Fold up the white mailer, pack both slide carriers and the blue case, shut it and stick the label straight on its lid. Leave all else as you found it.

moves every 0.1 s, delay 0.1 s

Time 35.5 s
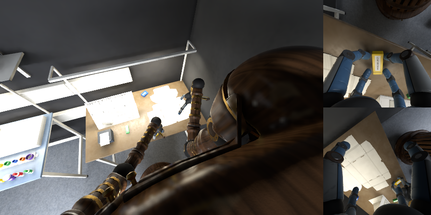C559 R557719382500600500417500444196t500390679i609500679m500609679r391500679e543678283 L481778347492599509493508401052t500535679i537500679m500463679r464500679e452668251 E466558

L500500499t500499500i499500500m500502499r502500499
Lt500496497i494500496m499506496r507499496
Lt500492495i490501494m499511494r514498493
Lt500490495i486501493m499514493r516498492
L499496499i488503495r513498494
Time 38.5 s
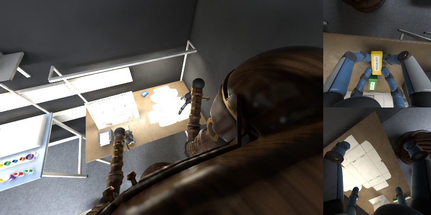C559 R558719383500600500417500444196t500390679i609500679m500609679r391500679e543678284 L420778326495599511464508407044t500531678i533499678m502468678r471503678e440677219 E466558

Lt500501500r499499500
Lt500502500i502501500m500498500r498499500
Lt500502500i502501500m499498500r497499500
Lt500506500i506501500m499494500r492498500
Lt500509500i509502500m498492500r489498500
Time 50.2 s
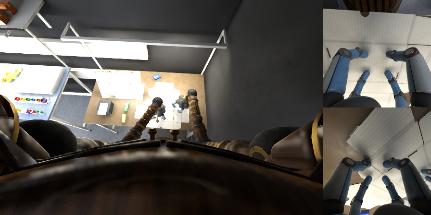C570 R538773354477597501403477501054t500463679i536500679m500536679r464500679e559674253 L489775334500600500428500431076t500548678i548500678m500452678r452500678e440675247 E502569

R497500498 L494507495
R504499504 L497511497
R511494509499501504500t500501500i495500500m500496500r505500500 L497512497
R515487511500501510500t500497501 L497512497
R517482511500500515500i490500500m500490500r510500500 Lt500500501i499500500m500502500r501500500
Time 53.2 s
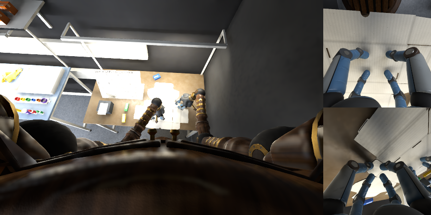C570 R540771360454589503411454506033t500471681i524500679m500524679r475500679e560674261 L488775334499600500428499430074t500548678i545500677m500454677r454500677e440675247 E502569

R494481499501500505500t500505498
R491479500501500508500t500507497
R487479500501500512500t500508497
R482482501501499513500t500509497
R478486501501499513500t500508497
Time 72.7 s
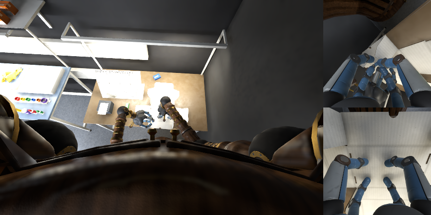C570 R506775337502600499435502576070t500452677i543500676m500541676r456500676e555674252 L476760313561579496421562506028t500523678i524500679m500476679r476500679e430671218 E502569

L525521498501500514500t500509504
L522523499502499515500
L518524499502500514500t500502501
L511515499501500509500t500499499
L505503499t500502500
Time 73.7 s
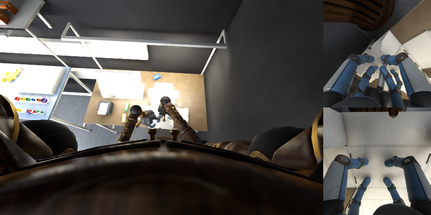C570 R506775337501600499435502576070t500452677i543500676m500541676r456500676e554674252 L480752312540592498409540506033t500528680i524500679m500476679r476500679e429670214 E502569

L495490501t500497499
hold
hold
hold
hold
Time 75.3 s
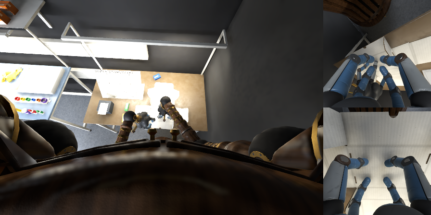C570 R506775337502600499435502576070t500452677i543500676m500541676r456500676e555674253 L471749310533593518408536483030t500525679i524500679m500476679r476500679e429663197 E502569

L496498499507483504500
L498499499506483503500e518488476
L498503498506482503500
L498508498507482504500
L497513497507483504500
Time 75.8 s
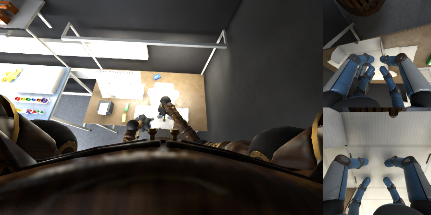C570 R506775337501600499435502576070t500452677i543500676m500541676r456500676e554674253 L468750309517591537416533458030t500525679i524500679m500476679r476500679e438657185 E502569

L497517496506484504500e521492487
L497523496505487503500e511496494
L498527497504490502500e504500500
L499529498e502503505
L500526500501498501500e502505508
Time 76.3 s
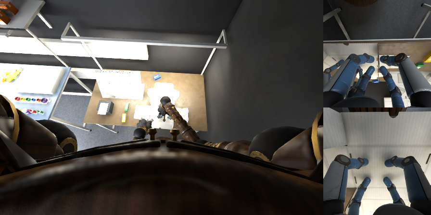C569 R506775337501600499435502576070t500453677i543500676m500542676r456500676e554674253 L466762308504588547425534443030t500525679i524500679m500476679r476500679e444656184 E502569

L499515500
L500505500
L500501500
Lt500497500i497500500m500502500r502500500
Lt500498499i498500499m500502499r502500499
Lt500495498i493500497m500507497r507500497
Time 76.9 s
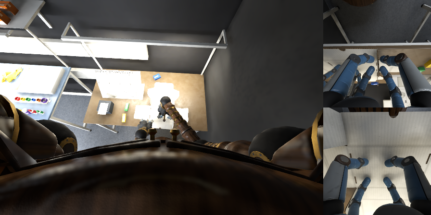C570 R506775337501600499435502576070t500453677i543500676m500542676r456500676e554674253 L466766308503588547425533443027t500523679i523500679m500477679r477500679e444656185 E502569

Lt500497500i497500500m500503500r504500500
Lt500498499i497500499m500502499r502500499
Lt500496498i494500497m500505497r505500497
Lt500501501i501500501m500498501r499500501
Lt500499500i498500500m500502500r502500500
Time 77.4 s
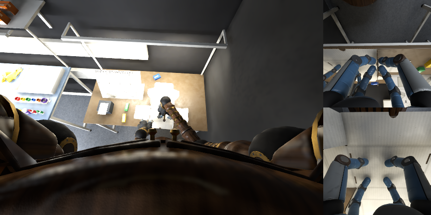C570 R506775337501600499435502576070t500453677i543500676m500542676r456500676e554674252 L466766308503588547425533443017t500519677i517500676m500482676r482500676e444657185 E502569

Lt500497498i496500498m500504498r505500498
Lt500500501i502500502m500499502r499500502
Lt500501501i501500501m500498501r499500501
Lt500499500i497500499m500502499r502500499
Lt500495498i493500497m500507497r507500497
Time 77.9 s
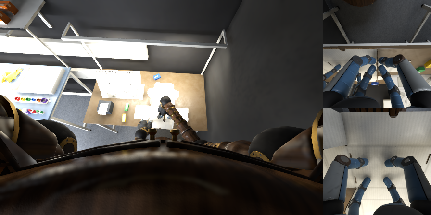C570 R506775337501600499435502576070t500453677i543500676m500542676r456500676e554674253 L466766308503588547425533443017t500518678i517500677m500482677r483500677e444657185 E502569

Lt500500501i501500501m500499502r500500501
Lt500499502m500499503r495500503
Lt500503501i503500501m500496501r497500501
Lt500497499i495500499m500504498r505500498
Lt500495497i491500496m500508496r510500496
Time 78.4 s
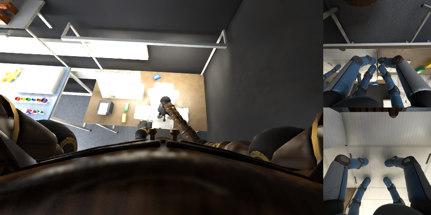C570 R506775337501600499435502576070t500453677i543500676m500542676r456500676e554674253 L466766308503588547425533443015t500517678i516500678m500483677r483500678e444657185 E502569

Lt500498501i499500501m500502501r502500501
Lt500501500i500501500m500499500r500499500
Lt500497498i496501497m500503497r504499497
Li495501496m500505496r505499496
Lt500496498i495501497m500505498r505500497
hold
L500499502499500500500
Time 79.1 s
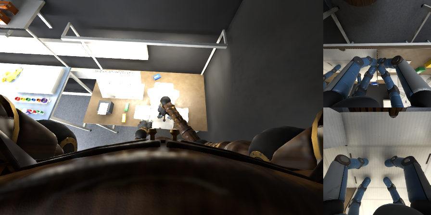C570 R506775337501600499435502576070t500453677i543500676m500542676r456500676e554674252 L466767308503588547425533443008t500514677i513500676m500487676r487501676e444657185 E502569

L501494509493500501500i495500498
L502489517487500501500r504499498
L502489523485500501500
L503491527484500501500m499503498
L503493528484500501500
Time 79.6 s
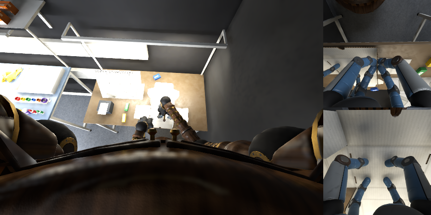C569 R506775338501600499435501576070t500453677i543501676m499542676r456500677e554674253 L466763314502595530425522438007t500514677i513500677m501488676r488501676e445664199 E502569

L503496528484501501500m497503498r502498499
L503501528484501501500
L503504528484500501500
L503507527484500501500
L502511526485500501500
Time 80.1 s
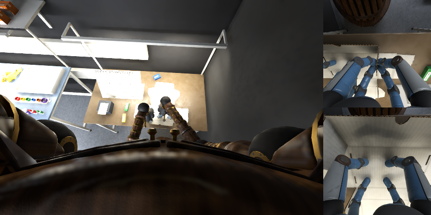C570 R506775338501600499435501576070t500453677i543501676m499542676r455500677e554674252 L467763326500600502424501435007t500514677i513500677m502488676r488501676e444673230 E502569

L502514523485500502500
L502514519486500501500
L501506508494500500500
L500497496503500499500
L500493489508500499500
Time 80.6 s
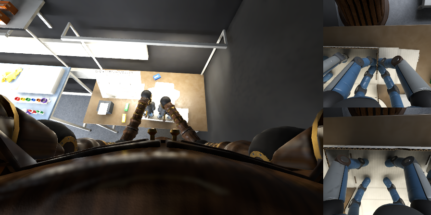C570 R506775337501600499435502576070t500453677i543501676m499542676r456500677e555674251 L468768333499598482424487436007t500514677i513500677m501487676r488501676e443675246 E502569

L500492488509500499500i496500498m498502499r501498500
L499493489508500500500t500499500i499500500m499501500r500499500
L499492490508500500500t500501500i501500500m500499500r499500500
L497483492507500500500i501500500m500499500r499500500
L495473493505499499500t500499499i499500499m500501499r501500499
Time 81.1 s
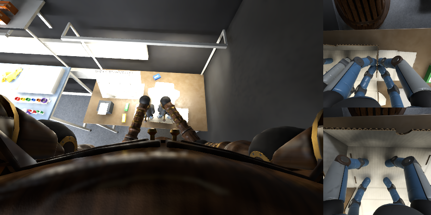C570 R506775337501600499435501576070t500453677i543501676m499542676r455500677e555674252 L467763328500600497424498435010t500516678i514500677m501486676r487501676e444673229 E502569

L494469493504500499500t500500499i500500499m500500499r500500499
L494472493504500500500t500503500i503500500m500497500r496500500
L496483496t500511501i512500501m499489502r488499502
L499494498t500511501i512500501m499488502r488499502
Lt500508501i509500501m499490502r490499502
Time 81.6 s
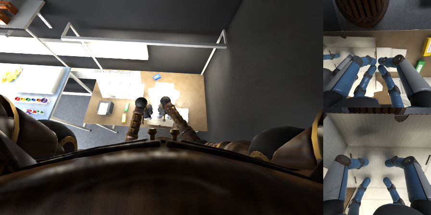C570 R506775337501600499435501576070t500453677i543501676m499543676r455500677e555674252 L465750326501600504424503435022t500522678i520500677m501480677r480501677e444672222 E502569

Li505500502
Lm500497501r497500501
hold
L495502503501504498500t500502501i502500500m500497501r497500501
L486507509501511495500
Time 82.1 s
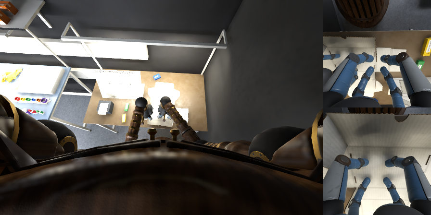C570 R506775337501600499435501576070t500453677i543501676m499543676r455500677e554674252 L464750326502600505423504436036t500528679i528500679m500472678r472500678e444672221 E502569

L479510513501516493500t500504500i504500499m500496500r496500500
L477511515502517492500i503500500m500497500
L477511515502517492500t500504500i504500500m500496500r496500500
L477510514502517493500i503500500
L477510514502517493500t500504500i504500500m500496500r496500500
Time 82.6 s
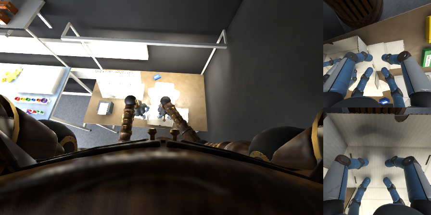C570 R506775337501600499435501576070t500453677i543501676m499542676r455500677e555674252 L453756334517598504408518464046t500533679i532500679m500467679r467500679e442673228 E502569

L477510514502517493500
L478511514502517492500t500504500i504500500m500496500r496500500
L478511514502516492500
L477511515502516493500t500503500i504500500m500496500r496500500
L478513514502517493500
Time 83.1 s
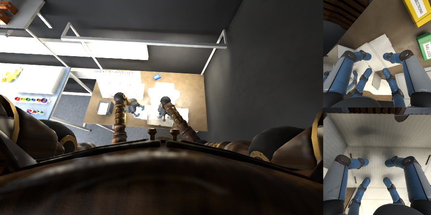C570 R506775337501600499435501576070t500453677i543501676m499542676r455500677e555674252 L440762341532595500406532495056t500538679i537500679m500463679r462500679e439675242 E502569

L484518511501514495500
L493526506501508497500
L503523501
L512511498
L513501498
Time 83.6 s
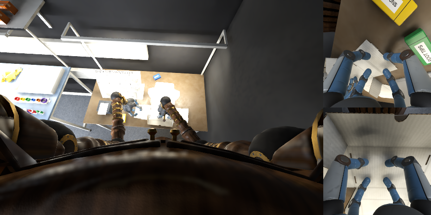C570 R506775337501600499435501576070t500453677i543501676m499542676r455500677e555674251 L438772344538592496408538509057t500537678i539500679m500461679r461500679e437675251 E502569

L509500498t500503501
L505500498499500498500
L501497498499500493500
L499494498499500489500t500498500
L498491499498500486500
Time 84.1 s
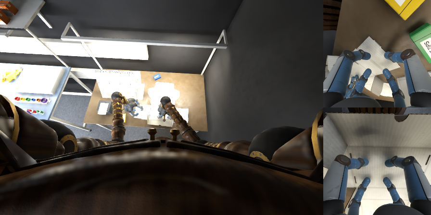C570 R506775337501600499435501576070t500453677i543501676m499542676r455500677e555674252 L439770344544590496411544509063t500543680i539500679m500461679r461500679e437675252 E502569

L499487499498500485500t500496499
L502483499498500486500t500494498
L507481498499500491500t500492498
L514480498t500489497
L521481497500500501500t500488497
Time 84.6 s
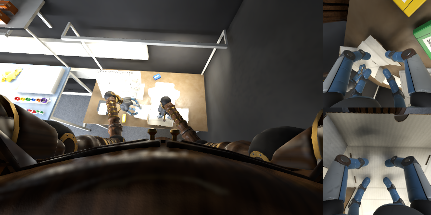C570 R507775337501600499435501576070t500453677i543501676m499542676r455500677e555674251 L441761344559581495420559508066t500546680i539500679m500461679r461500679e436674255 E502569

L528484496500500505500t500487497
L533489495500501506500t500488497
L536494495500501504500
L527493496500500502500t500500501
L513486497t500504502
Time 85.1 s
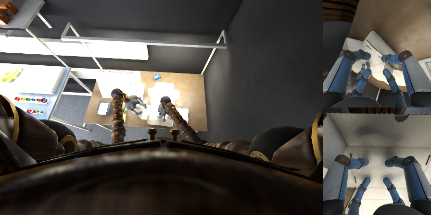C570 R506775337501600499435501576070t500453677i543501676m499542676r455500677e554674252 L453754343549587495413549508051t500531677i539500679m500461679r461500679e438675246 E502569

L502484499t500507502
L499491499t500507501
Lt500505501
hold
hold
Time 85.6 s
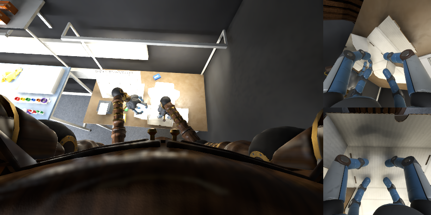C570 R506775337501600499435501576070t500453677i543501676m499542676r455500677e555674252 L454750343550586495414550508059t500539679i539500679m500461679r461500679e438675245 E502569

L506501507499494504500t500499500i498500500m500502500r502500500
L512502515497489508500t500495499i493500498m500507498r507500498
L514502518497487510500t500497500i497500500m500503500r503500500
L513502518497486510500t500497499i496500499m500504499r504500499
L513502518497486510500t500500501i500500501m500500501r499500501
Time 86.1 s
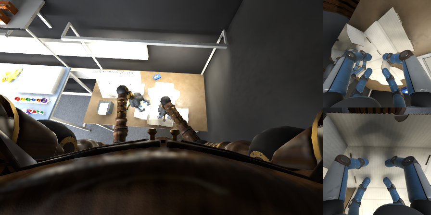C570 R506775337501600499435501576070t500453677i543501676m499542676r455500677e555674252 L458751350539592499408538489051t500536678i535500678m500465678r465500678e439675248 E502569

L513502519497486510500t500499500i499500500r500499500
L513502518497487510500t500496499i494500498m500506498r506500498
L512502518498487510500t500496500i496500500m500504500r503500500
L513502518498487510500i497500501r502500501
L513502518497486509500t500497501i498500502m500502502r501500502
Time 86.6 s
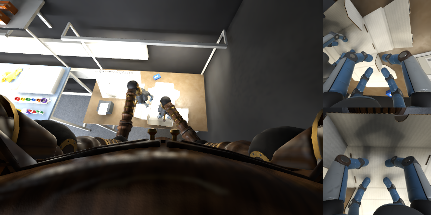C570 R506775337501600499435501576070t500453677i543501676m499542676r455500677e555674251 L464753361521598501409520463044t500532678i531500678m500469678r468500678e440674257 E502569

L513502518497486509500t500496501i497500501m500503501r503500501
L513503518497487510500t500496500i495500500m500505500r505500500
L513503518497487510500t500496500m500505500r505500500
L512505518497487509500t500497499i495500498m500505498r504500498
L509513513498491507500t500493497i490500496m500509496r509500496
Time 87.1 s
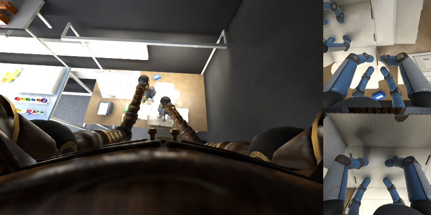C570 R506775337501600499435501576070t500453677i543501676m499542676r455500677e555674251 L470755371503600497420501440032t500526679i526500679m500474679r473500679e443671272 E502569

L505521507499495504500t500499499i498500499m500502499r502500499
L502524502t500496499i495500498m500506498r506500498
L501522499501499500500t500494497i491500495m500510495r510500495
L500513499t500491496i487500494m500513494r513500494
Lt500504503i507500504m500493504r494500504
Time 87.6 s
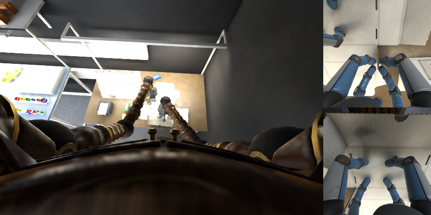C570 R506775337501600499435501576070t500453677i543501676m499542676r455500677e555674251 L471766372500600496423497436011t500517675i514500673m500487673r485500673e445670278 E502569

Lm500488506
Lt500505503r489500505
Lt500499499i500501500m500500501r500500501
Lt500494497i490500496m500510496r509500496
Lt500497501i496500500m500504500r505500500
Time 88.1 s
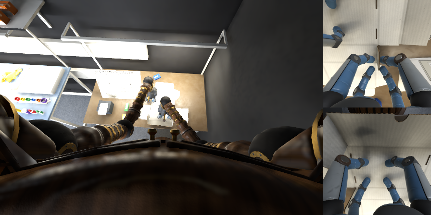C570 R506775337501600499435501576070t500453677i543501676m499542676r455500677e555674251 L471766372500600497423498436022t500521677i520500678m500479678r478500678e445670278 E502569

Lt500499500i498500499m500503499r503500499
Lt500495497i493500496m500507496r507500496
Lt500489494i485500491m500516491r515500491
Lt500499502i500500503m500500503r500500503
Lt500506503i507500504m500493504r494499504
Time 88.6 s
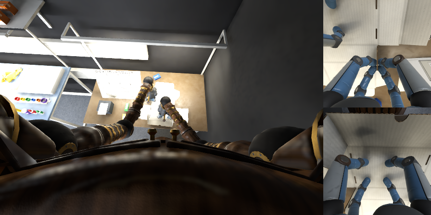C570 R506775337501600499435501576070t500453677i543501676m499542676r455500677e555674251 L471766373500600497423498436008t500515676i513500675m500487675r486501675e445670278 E502569

Lt500502500i500500499m499500499r500499499
Lt500491496i487500493m499513493r513500493
Lt500488495i484500492m500516492r516500492
hold
hold
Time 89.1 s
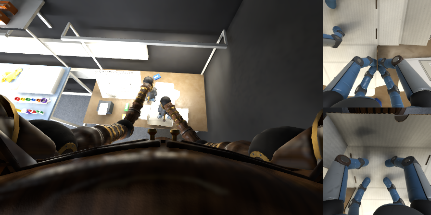C570 R506775337501600499435501576070t500453677i543501676m499542676r455500677e555674251 L471766373500600497423498436006t500514676i512500675m500488676r488501676e445670278 E502569

hold
R500500500500500500500
hold
Ri504499502
hold
Lr511498493
Rt500499500m500504501r498500501
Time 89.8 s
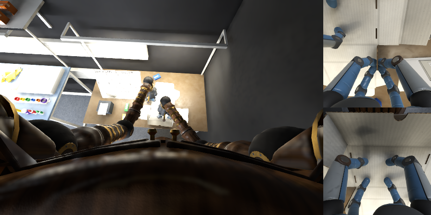C570 R506775336501600499435501576075t500451679i546500678m500545677r452500678e555674250 L471766372500600497423498436006t500514676i512500675m500488676r488501676e445670277 E502569

R501504498i504499501m500505502
R501507497500499500500i505499501m500506502r497499501
R502510496501499500500
R502513495501499501500i506499502m500507503r496500502 L501500499m499512493r511497494
R502514495t500499501m500507503
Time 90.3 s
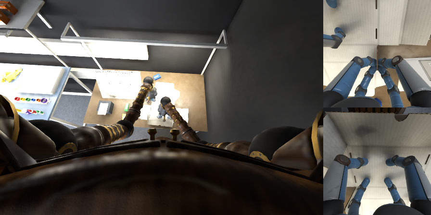C570 R506775337500600501435500576076t500451678i547501677m500546678r452500678e555674250 L471766372500600497423498436006t500513676i512500675m500488676r488501676e445670277 E502569

Ri507498503m501508503r496499502
Rt500499502r495499502 L500497493503500500500
Rt500498502i508498503m501509503 L499492484509500499500
Ri509498503m501510503 L497490477512500499500
Rt500498502i509497503r494499502 L497492473512500499500
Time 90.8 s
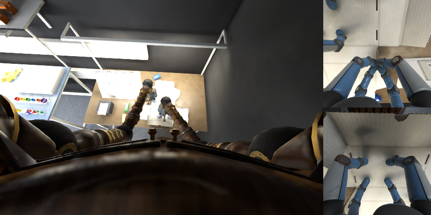C570 R506775337500600500435500576076t500451678i547501678m500546678r453501678e555674250 L471763368501600508423506436006t500513676i512499675m500488676r488500676e443673264 E502569

Ri510497503m500511503r493498503 L497495473512500499500
Rm500512503 L497498472512500499500
Ri510497504 L497503472511500499500
Rt500497502i511498504m499512504r492498503 L497506472511500499500t500495497i489503493r511497494
Rm499512504 L497510472511500499500
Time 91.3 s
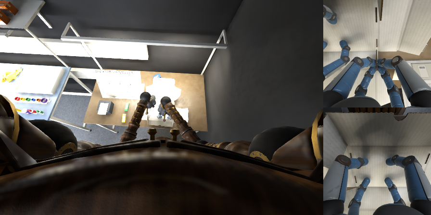C570 R506775337500600500434500576077t500451679i547500678m501548678r453501678e555674251 L470762357503595531423522439005t500512676i511498675m500488676r488501675e440674237 E502569

Rm499512503r491497502 L498514473511500499500
Ri512497503r491497502 L498517475512500499500r510495494
Rt500496501m499512503r491497502 L498519478512501499500
Ri513497503m499512503r491498502 L498515485508501499500
L499508493
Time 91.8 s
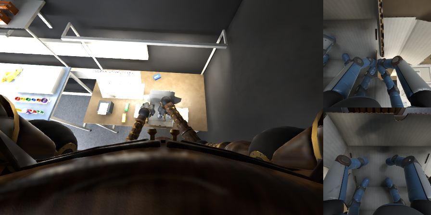C569 R506775338500600500434500575079t500451679i548500679m500549679r451499679e555674252 L469768347505586550424535446005t500512676i511498675m500488676r489501675e437671219 E502569

Ri514498503
hold
Rt500495502i515498503m499512503r491499503 Li489504493r509494495
R502499496t500492501i519498502m499516502r487499502
R502476495t500494502i516498503m499513503r489499503
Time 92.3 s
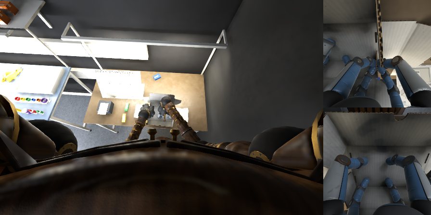C570 R506774337500600500434500575090t500447680i557499680m500556681r445499680e555675250 L469768346505586551424536446005t500512676i511499675m500488676r489501675e437671218 E502569

R502460493501504500500t500495500i510500500m500510500r491500500
R504459487502510500500t500499499i496502498m500496498r502501498 Lr509493495
R505469481504514501500t500495499i497502498m500499498r499501498
R505479479504516501500t500499499i494501498m500495498r502501498
R507486481504518501500t500494499i502501499m500503499r495501499
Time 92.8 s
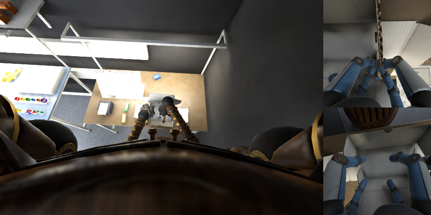C570 R508757329499600505450495586100t500441679i561500679m500561679r440499679e557674235 L469768346505586551424536446005t500512676i511499675m500488676r489501675e437671217 E502569

R508490486504518501500t500499500i499500500m501500500r500501500 Lm500512492r509492495
R510494491504518501500t500494500i506500500m500506500r494500500
R511498495505518501500t500499500i502500500m500501500r499500500 Li488505492r508491495
R512500497505518500500t500494500i507500500m500506500r494500500
R513502497504518500500t500499500i501500500m500501500r499500500
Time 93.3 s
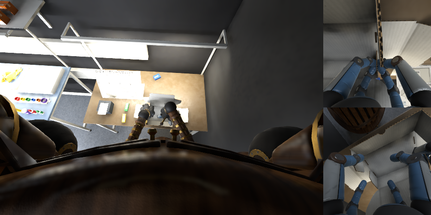C570 R513754326500599514482487598109t500436679i564500679m500564679r436500679e558673223 L469768346505586550424536446005t500512676i511499675m500488675r488501675e437671217 E502569

R513503497504518501500t500494500i506500500m500506500r494500500
R513505494505517501500t500499500i501500500m500501500r499500500
R514506492505517501500t500494500i506500500m500506500r494500500
R514506491505517501500t500490500i510500500m500510500r490500500
R510504494504512500500t500485500i515500500m500516500r485500500
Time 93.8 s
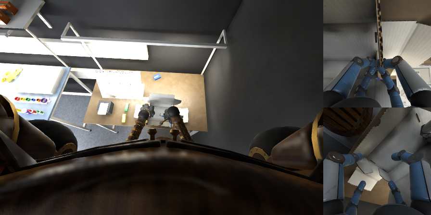C570 R521756323504598521516479596125t500428679i572500679m500571679r428500679e557671214 L469768346505586550424536446005t500512676i511499675m500488675r488501675e437671217 E502569

R504502496502505500500t500483500i517500500m500518500r482500500
R500500499t500482500i518500500m500518500r482500500
Rt500486500i516500500m500515500r484500500
Rt500491500
hold
